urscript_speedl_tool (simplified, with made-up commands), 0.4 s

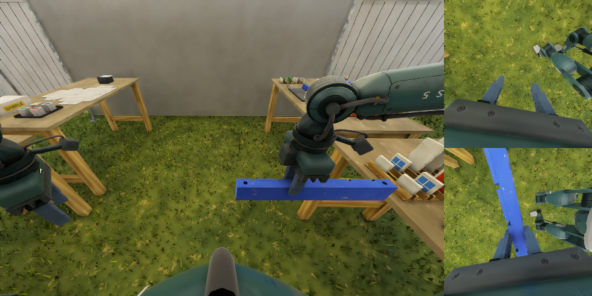R 169 292 231, 0 100 0, 0 0 -100, 26. L -369 318 182, 0 100 0, 68 0 -73, 57. Base. Head 0 38. Camera 534, 0 61 79, 100 0 0

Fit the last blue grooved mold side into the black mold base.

right: speedl(in_tool([0.000, 0.000, 0.000, 0.00, 0.00, 0.00]), a=5)
right: rq_move(254)
left: speedl(in_tool([0.000, 0.000, 0.000, 0.00, 0.00, 0.00]), a=5)
left: rq_move(123)
set_base([0.307, 0.002, -0.004])
set_head([0.00, 0.00])
